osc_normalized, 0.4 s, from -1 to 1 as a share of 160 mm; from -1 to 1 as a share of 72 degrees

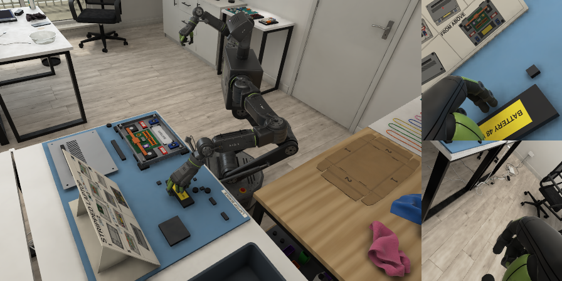R 302 -477 207, 0 0 -100, 77 64 0, 17, tips 17 24 107, 17 70 108, 7 43 74, -10 40 66, -21 39 59. L 338 626 35, 0 0 -100, -87 -49 0, 57, tips 15 -11 125, 24 -83 126, 6 -83 126, -10 -40 66, -21 -39 59. Base. Camera 333 1417 954, -10 -76 -64, -99 7 7

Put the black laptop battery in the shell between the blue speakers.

[0.000, 0.000, 0.000, 0.000, 0.000, 0.000, 0.63, 0.000, 0.000, 0.000, 0.000, 0.000, 0.000, 0.000, 0.000, 0.000, 0.000, 0.000, 0.000, 0.000, 0.000, 0.000, 0.002, -0.001, -0.057, 0.000, 0.000, 0.000, -0.18, 0.000, 0.000, 0.000, 0.000, 0.000, 0.000, 0.000, 0.000, 0.000, 0.000, 0.000, 0.000, 0.000, 0.000, 0.000, 0.000, 0.000, 0.000]
